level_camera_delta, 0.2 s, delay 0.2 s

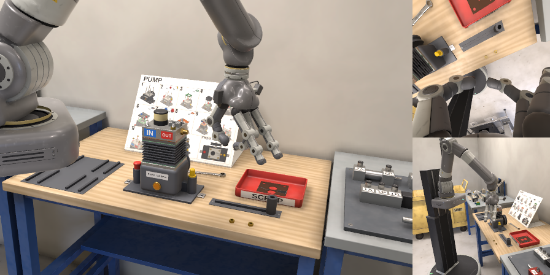R 78 364 992, -1 100 0, 68 1 -74, 20, tips 0 -23 158, 30 125 157, 0 21 160, -30 124 157. Base. Camera 1354, 1 33 95, 100 -4 0

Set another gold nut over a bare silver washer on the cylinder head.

R516595484499542499499t500500500i500500500m500500500r500500500
